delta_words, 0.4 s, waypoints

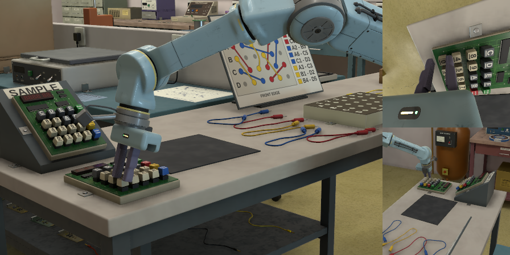R -141 346 1142, -25 95 -21, -65 0 76, 24. Camera 1259, 0 23 97, 100 2 0

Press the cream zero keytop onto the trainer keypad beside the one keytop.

R right 10 up 48 away 1
